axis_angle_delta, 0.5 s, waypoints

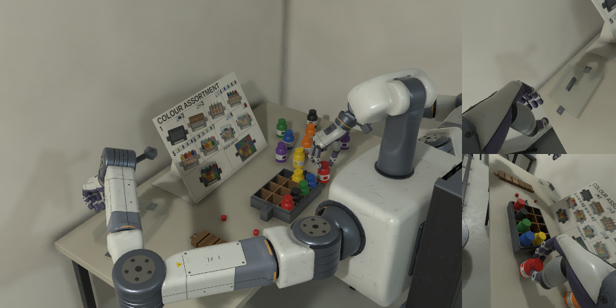R 456 -318 857, 0 0 -100, 51 86 0, 22, tips 15 28 124, 24 64 125, 6 65 125, -9 40 58, -21 40 53. L 616 370 971, 0 0 -100, -100 0 0, 30, tips 15 -24 124, 21 -69 126, 4 -69 125, -12 -70 122, -28 -72 109. Base. Camera -392 857 1833, 62 -56 -55, -68 -73 -2

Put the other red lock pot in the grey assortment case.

right position: 1.2 4.6 8.2; rotation: -0.84 0.53 0.12 4.0; gripper: 0.7; thumb: 0.1 1.4 -0.4; index: -0.1 -0.8 -0.2; middle: 0.0 -0.6 -0.2; ring: -0.1 0.2 -0.2; little: 0.0 0.1 -0.1
left position: 0.0 0.0 0.0; thumb: 0.0 0.0 0.0; index: 0.0 0.0 0.0; middle: 0.0 0.1 0.0; ring: 0.0 0.0 0.0; little: 0.0 0.0 0.0
